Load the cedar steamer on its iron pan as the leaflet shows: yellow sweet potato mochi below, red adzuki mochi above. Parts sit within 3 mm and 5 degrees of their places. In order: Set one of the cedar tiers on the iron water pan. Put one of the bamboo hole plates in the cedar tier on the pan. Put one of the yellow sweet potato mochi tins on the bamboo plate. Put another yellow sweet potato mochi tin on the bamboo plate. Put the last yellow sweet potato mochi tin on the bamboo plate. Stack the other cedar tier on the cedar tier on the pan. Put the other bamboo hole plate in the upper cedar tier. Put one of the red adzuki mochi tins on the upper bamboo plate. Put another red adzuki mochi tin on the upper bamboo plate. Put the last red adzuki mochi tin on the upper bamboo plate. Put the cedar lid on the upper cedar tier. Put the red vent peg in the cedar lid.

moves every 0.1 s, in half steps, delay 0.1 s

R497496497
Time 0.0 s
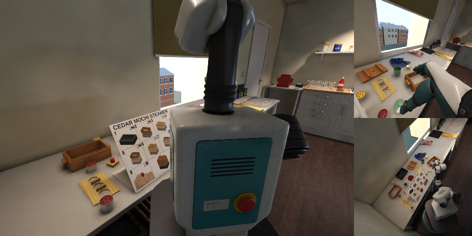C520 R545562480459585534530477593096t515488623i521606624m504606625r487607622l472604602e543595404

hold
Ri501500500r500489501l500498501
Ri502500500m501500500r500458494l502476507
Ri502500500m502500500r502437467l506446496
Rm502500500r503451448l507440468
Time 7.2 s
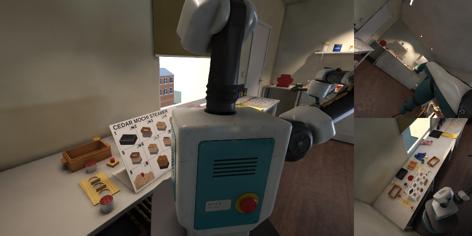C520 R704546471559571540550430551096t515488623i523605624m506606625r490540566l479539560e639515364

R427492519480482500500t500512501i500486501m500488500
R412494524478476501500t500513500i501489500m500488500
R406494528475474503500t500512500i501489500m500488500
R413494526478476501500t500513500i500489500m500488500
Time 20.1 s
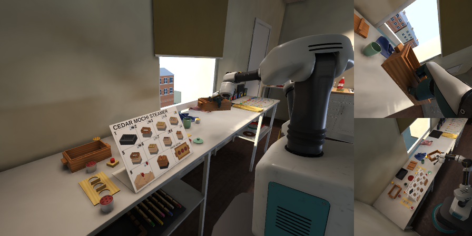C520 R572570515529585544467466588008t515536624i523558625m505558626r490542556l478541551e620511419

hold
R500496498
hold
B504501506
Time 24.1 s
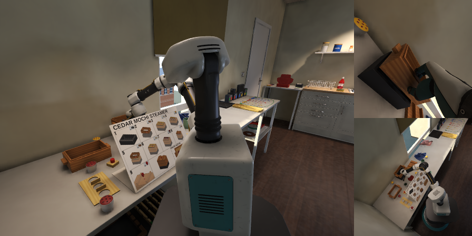C520 R427599505504584554427466558008t515536624i523558625m507559626r490543556l478541551e505517449

Rt500520492i499493497m499486492
hold
R501494498t500519493m498487493
Rt501519493m498486493
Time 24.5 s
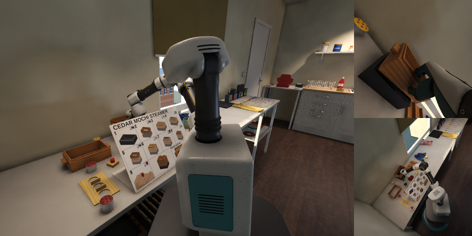C520 R427599505504584554427466559008t514535624i524557625m508559626r490543556l478541551e505517449

R501494498t502521492m498485492
Ri498492497m499484492
hold
Rt502522491
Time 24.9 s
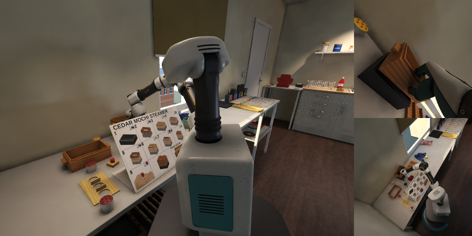C520 R427599505504584554427466559008t514536624i523557625m507559626r490543556l478541551e505517449

R504496495503502504500
R506498492505506509500
R508502488507512512500
R508502488508514515500
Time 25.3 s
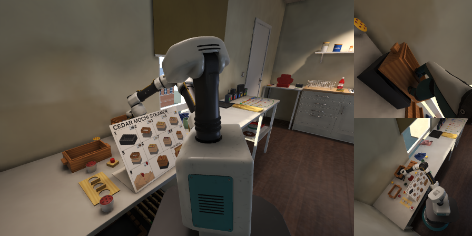C520 R428600505503583555429463560007t514536624i523557625m507559626r490543556l478541551e505517449

R507502490507512512500
R505504494t503521492m498484491
R504508495
R504512497504500502500
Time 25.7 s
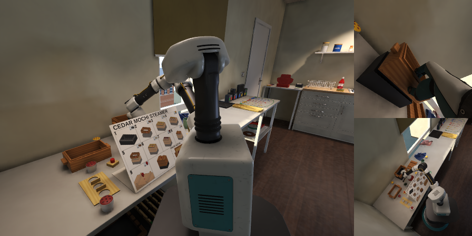C520 R429601503501581558436456563007t515536624i523557625m508559626r490543556l478541551e501516447

R502512496
R502508496
R499504497
R497498501
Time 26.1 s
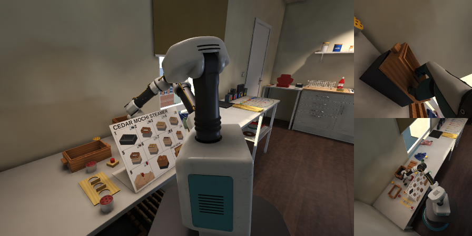C520 R429604503501581559436455562007t515536624i523557625m508559625r490543556l478541551e499518447

R496498503
R496496503500500500500
R497496501496500498500
R497494501494500495500
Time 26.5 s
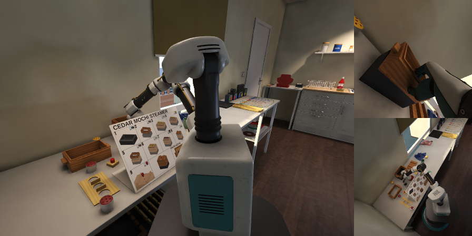C520 R428605504501581559436455562007t515535624i523557625m508559625r490543556l478541551e497518447

R499496502493500492500t503522491i499493497m497484491
R499498502493500492500
R498498499494500495500
Rt505525490i499492497m501483491
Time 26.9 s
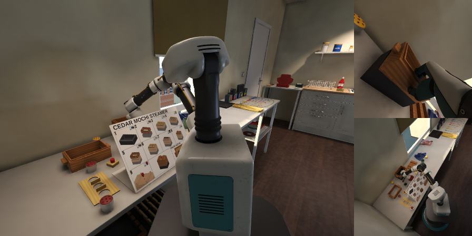C520 R427605505505584555433462564007t514535624i523557624m504559625r490543556l478541551e498518447

Rt506527489
Rt506527488i498491497m500482490
Rt505526489
R501498498500500500500t503519493i498494498m499486493
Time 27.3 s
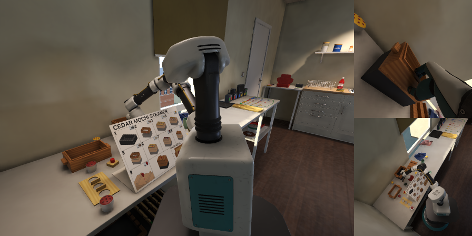C520 R427605505505584553433463565007t514536624i524557625m505559625r490543556l478541551e498518447

Rt502507498i500498499m502494497
Rt501499500i501501500m502501500
Rt501497500i501503500m501503500
Rt501495500i500505500m501504500
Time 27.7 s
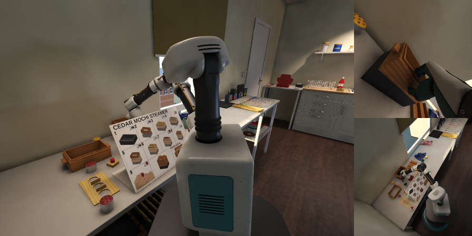C520 R427605505505584553433464565010t514534624i524559625m507561626r490543556l478541551e498518447

Rt501487500i501513500m500512499r500498504l500500503
Rt500489500i500510500m499509499l500499503
Rt500494500r500498507l501498506
Rr500500504l500499503
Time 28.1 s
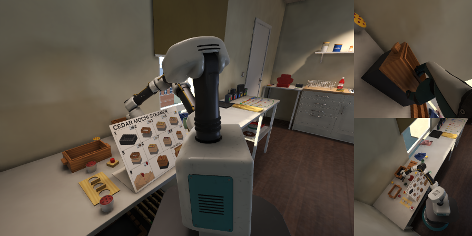C520 R427605505505584553433463565033t515523624i524570625m507571625r490541559l478541554e498518447

Rr500500504
R501492498i499500501l500500502
R501472498r500500502
R504448497500502500500r500500502
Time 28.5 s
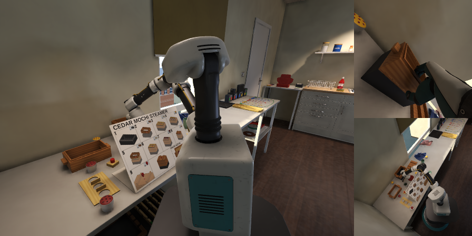C520 R427605505505584553433463565033t515523624i524571625m507571625r490541564l478540557e498518447

R514428498501510503500l500500501
R528426502503518508500r500499501l500500501
R539450506506528512500
R546480507506534516500m500499501
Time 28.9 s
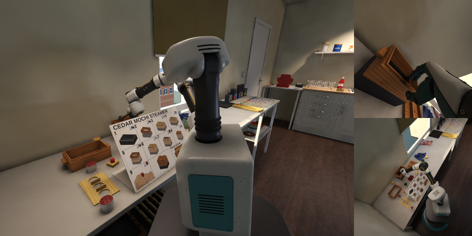C520 R430593505507584554439461569033t515523624i523570626m507572625r490540566l478540559e504515447

R548504507506538516500l501499501
R546508507506540516500
R546508507506540516500
R544508506507540517500
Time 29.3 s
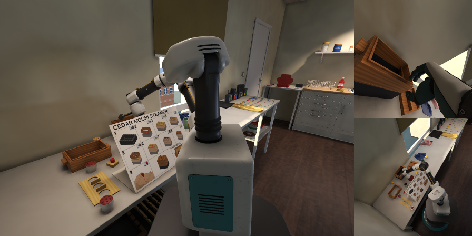C520 R439593507511583554462453580033t515523624i523570626m507571626r490540566l479539560e505515447

R542508505507540517500
R539506506507540517500
R538504505506542516500
R538506505506542516500
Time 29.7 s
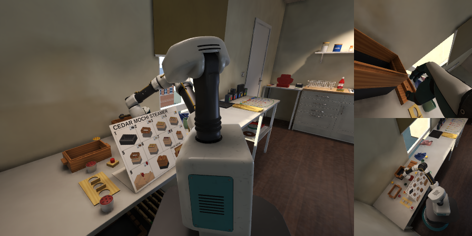C520 R447595509516582554490447584033t515523624i523570626m507571626r490540566l479539560e501516447

R535506506506540516500
R535506506507540517500
R535504506507540517500
R534504503506540516500
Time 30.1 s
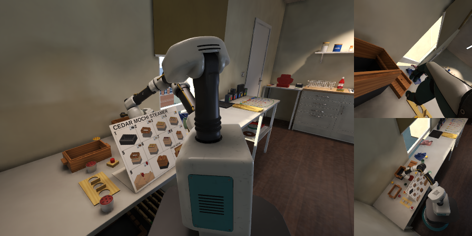C520 R453597510521582553518444581033t515523624i523570626m507571626r490540566l479539560e497519447

R534506503506540516500
R533506505506540516500
R533506505506540516500
R533504505507540517500
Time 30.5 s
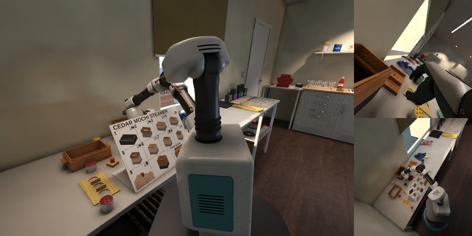C520 R460599512526583550544444570033t515523624i523570626m507571626r490540566l479539560e494522448

R533504505507540517500
R531504504507540517500
R530504506505538518500
R531502504505538518500
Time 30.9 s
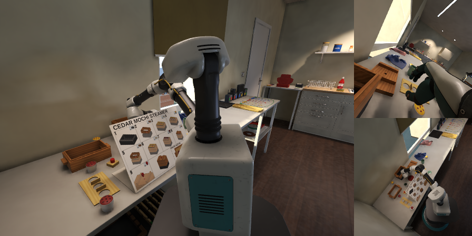C520 R465601513529584546566448553033t515523624i523570626m507571626r490540566l479539560e492526449

R533502505506540516500
R533504505506540516500
R535504506507540517500
R535504506507540517500
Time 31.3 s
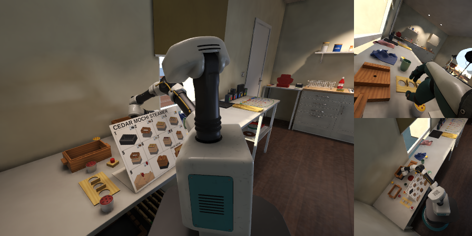C520 R471602514531586541583455533033t515523624i523570626m507571626r490540566l479539560e493529452

R535504506507540517500
R535504506505540518500
R536506504505538518500
R538504505506538516500
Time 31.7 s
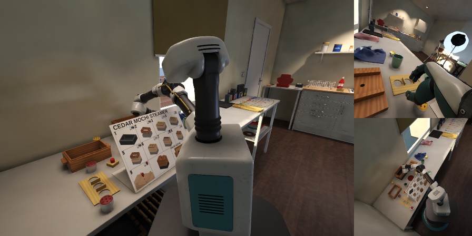C520 R478604515531588537593464507033t515523624i523570626m507571626r490540566l479539560e495533455

R538506505507540517500
R539506506507540517500
R541506507507540519500
R541506507506540516500
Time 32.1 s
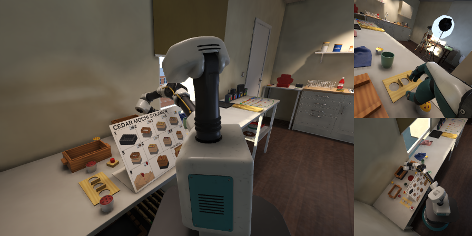C520 R484606517530589533595475482033t515523624i523570626m507571626r490540566l479539560e499537458

R544504506506540516500
R546506507506540516500
R548506506507540519500
R550508506507540519500
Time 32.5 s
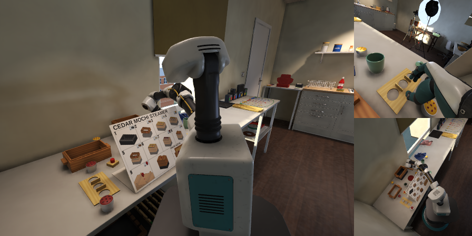C520 R492607519528592528589486457033t515523624i523570626m507571626r490540566l479539560e505541462

R550512506506538516500
R550516506506536514500
R540526504506528512500
R530534501505518509500
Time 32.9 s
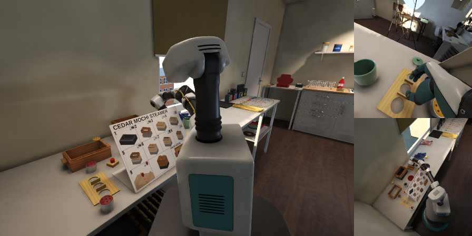C520 R501611520525593525577497436033t515523624i523570626m507571626r490540566l479539560e513545465

R516526499502510505500
hold
R502498496500500500500
hold
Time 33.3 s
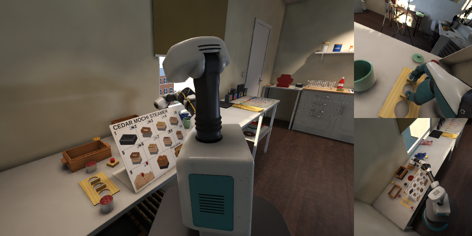C520 R504616521524594525572500431033t515523624i523570626m507571626r490540566l479539560e516548466

hold
Rt500499500i500502500m500500499
Rt500492502i499511502m499492495
Rt500479502i496523501m498478478
Rt500471500i495528499m499474459
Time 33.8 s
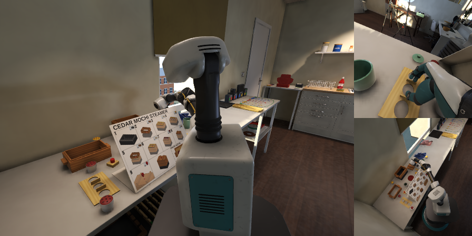C520 R504616521524594525573500431036t515521625i523574626m506568624r490540566l479539560e516548466

Rt500474497i494523496m502483461
Ri495512497
Rm500499492
Rm500501495
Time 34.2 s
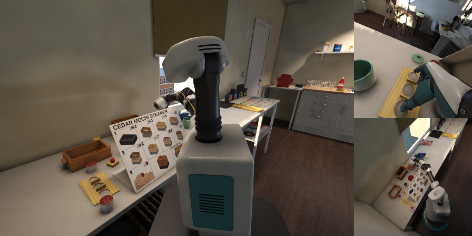C520 R504616521524594525573499431069t515490624i516604624m506542580r490540566l479539560e516548466

Rm500501496
Rt500511502i500490502
R503498495
R503500495t500507501i500491501
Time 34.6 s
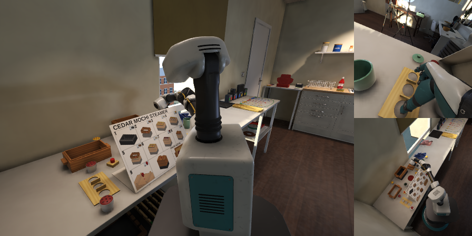C520 R504616521524594525573499431068t515490624i515603624m506543575r490540566l479539560e516548466

Rt500503500i500496500
R504500495
R504500495t500499500
R503502495t500506501i500492501m500500499r500500499l500501499
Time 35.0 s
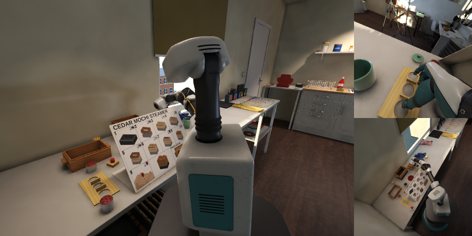C520 R504616521524594525573499432054t515499625i515593626m506543575r490540566l479539560e516548466

R503500495t500502500i500499500m500501500r499500500l500501500
R503504495t500506500i500494500m500500499r500500499l500500499
R504512495t501514500i501486500m500500497r500500497l500500498
R505520494t500499500i500501500m500499500r500500501l500499500
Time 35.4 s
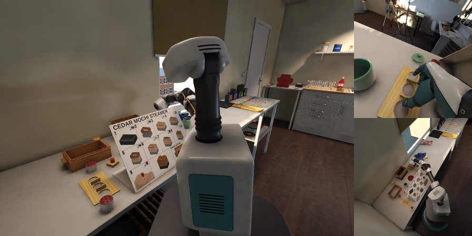C520 R504617521524594525573499432049t515502625i515589626m506544574r490540566l479539559e516548466

R504524495t500494499i500509499m500500501l500500501
R503522495r500500502
R502518496
R502510496
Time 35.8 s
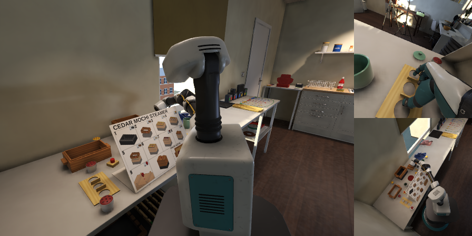C520 R504622520524594525573499431051t515502625i515592625m506543574r490540566l478539559e515550466

hold
hold
R503496495
hold
Rt500505500i500493500
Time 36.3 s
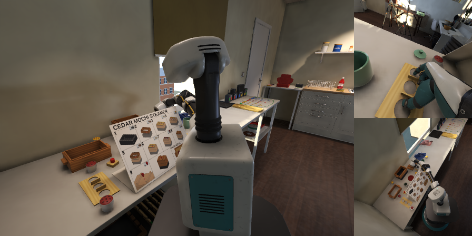C520 R504624520524594525573499431052t515501624i515593625m506544574r490540566l478539559e515551466

hold
Rt500505500i500493500
Rt500505500i500494500
Rt500505500i500494500
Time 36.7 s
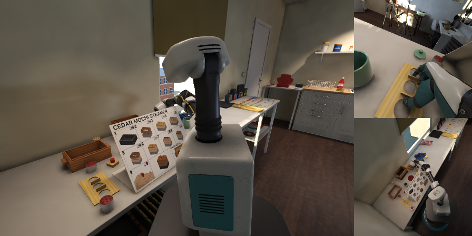C520 R504624520524594525573499431043t515506624i515585625m506544574r490540566l478539559e515551466

Rt500504500i500494500
Rt500499500i500499500
Rt500504500i500496500r500500499
Rt500509500i500492500m500500497r500500497l501500498
Rt501513499i501488499
Rm500500497r500500497l501500497
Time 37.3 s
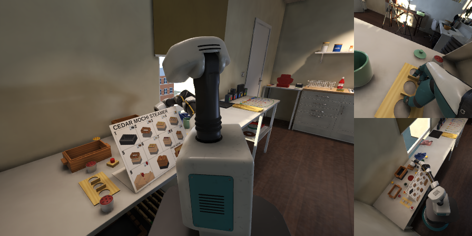C520 R504624520524594525573499431038t515509624i515580625m506544572r490540564l479539558e515551466

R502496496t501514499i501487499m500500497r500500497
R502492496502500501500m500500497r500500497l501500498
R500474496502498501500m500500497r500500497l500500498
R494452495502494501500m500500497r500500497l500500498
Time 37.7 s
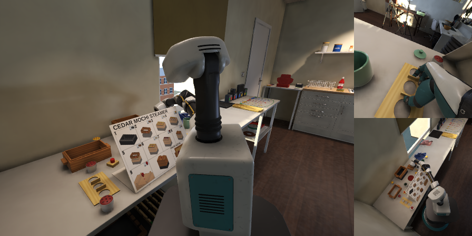C520 R504624521524594525573500432037t515510624i515580626m506544568r490540561l479539555e515551466

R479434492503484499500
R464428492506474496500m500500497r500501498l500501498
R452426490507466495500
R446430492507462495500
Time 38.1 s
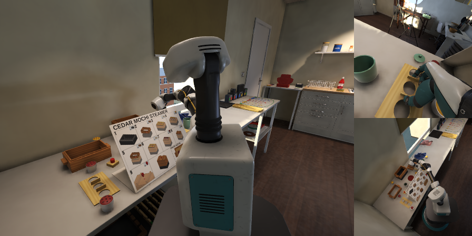C520 R499613520521593530581501441037t515510624i515580626m506544565r490540558l479540553e516545465

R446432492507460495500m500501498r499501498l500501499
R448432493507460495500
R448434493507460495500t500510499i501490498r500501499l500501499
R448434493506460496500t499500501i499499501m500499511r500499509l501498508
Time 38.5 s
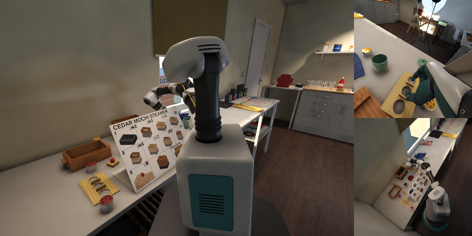C520 R488600520516591539593500463018t516523623i516567624m506545563r490541556l478541552e514536462

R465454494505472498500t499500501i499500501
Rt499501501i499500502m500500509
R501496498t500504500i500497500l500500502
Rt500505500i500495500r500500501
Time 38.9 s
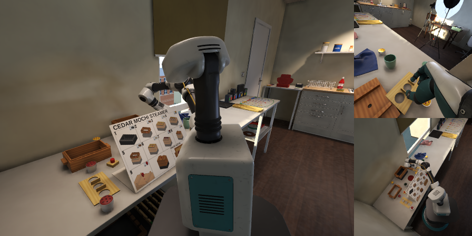C520 R482593519511589543598499478014t515525624i515565626m506543574r490540565l479539560e512530459

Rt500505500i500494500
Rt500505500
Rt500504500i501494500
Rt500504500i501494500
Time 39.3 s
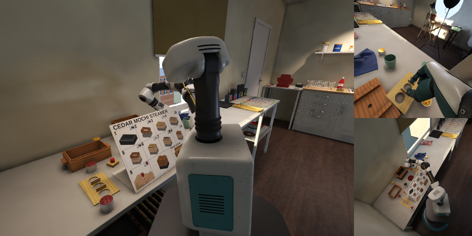C520 R482594519511589543598499478005t515532624i516559626m506544574r490540566l479539560e512530459

Rt500504500i501494500
Rt500505500i501495499
Rt500499500i500500499
R508506497499504502500t499486500i498519500
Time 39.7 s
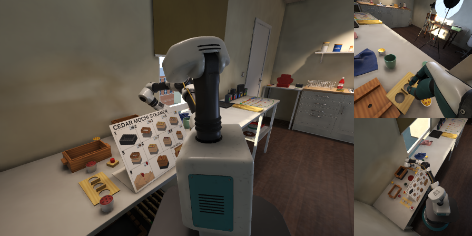C520 R482593519511589543598499478000t515536624i517551625m506544574r490540566l479539560e512530459

R516518499497512505500t500474500i498532500
R529534500497522510500t500469500i499536500
R537544502496528513500
R542552500495530515500
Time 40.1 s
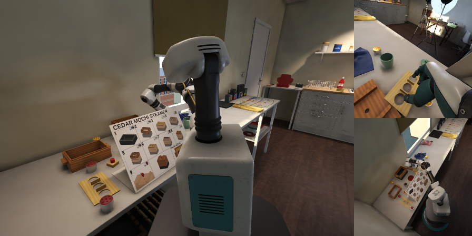C520 R485598520511590541595503469042t515508625i515587626m506544574r490540566l479539560e513532460

R542556500493530514500
R533556500495524511500t500498500
R521554499497516505500
R510536498501508503500
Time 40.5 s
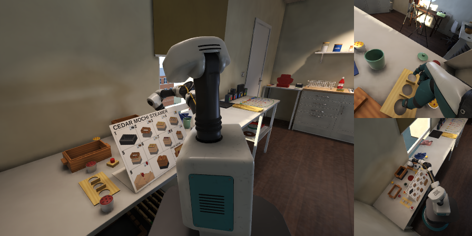C520 R492609520510593536588509452053t515501625i515593626m506544574r490540566l479539560e518539464

R504516495
hold
hold
hold
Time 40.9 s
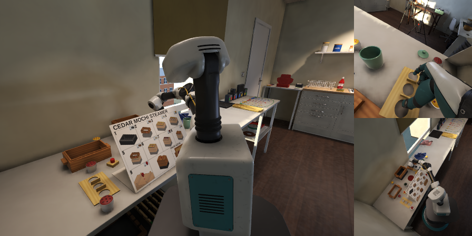C520 R492613520510593536586510451053t515500625i515593626m506544574r490540566l479539560e518542465

hold
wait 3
R503510495497500501500
R503524495
R504534497
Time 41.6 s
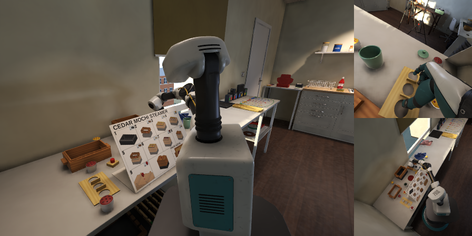C520 R492615520510593535586509451053t515500625i515593626m506544574r490540566l479539560e518542465

R504532497
R502524496
R502518496
hold
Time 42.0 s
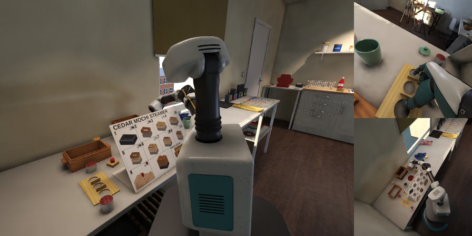C520 R493621520510593535586509450053t515500625i515593626m506544574r490540566l479539560e516544465

hold
hold
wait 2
Rt500504500i500496500
hold
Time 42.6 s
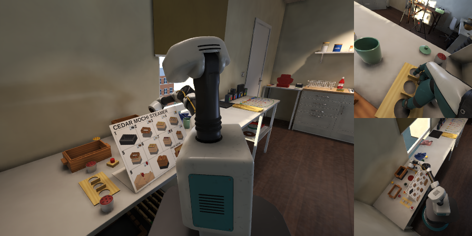C520 R493622520510593535586509451053t515500625i515593626m506544574r490540566l479539560e516545465

Ri500496500
Rt500503500i500496500
Rt500503500i500496500
Rt500503500i500496500
Rt500503500i500496500
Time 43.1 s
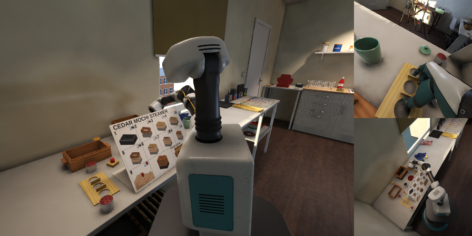C520 R493622520510593535586509450044t515505625i515586626m506544574r490540566l479539560e516545465

Rt500503500i500495500
Rt500503500i500495500
Rt500503500i500495500
Rt500501500i500498500
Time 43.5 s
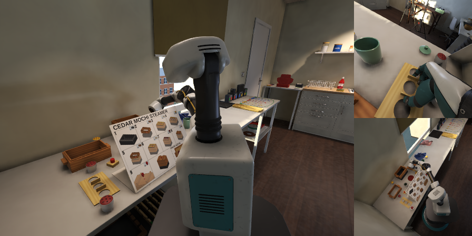C520 R493622520510593535586509450039t515508625i515581626m506544574r490540566l479539560e516545465

Rt500506500i500494500m500500498r500500499l500500499
Rt501511500i501490499m500500497r500500497l501500497
Rt501512499i501489498m500500497
Rt501513499i501487498m500500497r500500497l501500497
Rm500500497r500500497l501500497
R502484496m500500497
